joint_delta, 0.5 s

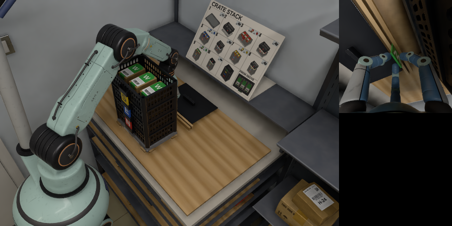R joints -16 45 83 -2 47 -103, 555 164 72, 0 0 -100, -51 86 0, 23, tips 0 -20 147, 17 10 147, -17 10 147. Torso joints 312. Base. Camera -105 -704 1091, 43 55 -71, 79 -61 0

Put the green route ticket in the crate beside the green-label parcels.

R500500500500500500483t500509500i492495500m508495500
